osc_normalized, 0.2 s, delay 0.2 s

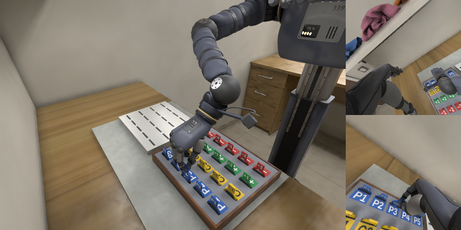R 684 -37 951, 6 -1 -100, 98 -18 6, 0, tips 15 40 124, 16 55 125, 6 45 64, -10 43 57, -22 41 52. L 580 82 1328, 0 0 -100, -100 0 0, 96, tips 15 12 123, 21 -106 124, 4 -106 125, -13 -107 122, -28 -104 102. Base. Camera 917 211 1325, -52 -67 -53, -78 63 -3

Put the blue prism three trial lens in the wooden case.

[0.000, -0.001, -0.031, 0.000, 0.000, 0.000, 1.00, 0.000, 0.000, 0.000, 0.000, 0.000, 0.000, 0.000, 0.000, 0.000, 0.000, 0.000, 0.000, 0.000, 0.000, 0.000, 0.000, 0.000, 0.000, 0.000, 0.000, 0.000, -1.00, 0.000, 0.000, 0.000, 0.000, 0.000, 0.000, 0.000, 0.000, 0.000, 0.000, 0.000, 0.000, 0.000, 0.000, 0.000, 0.000, 0.000, 0.000]
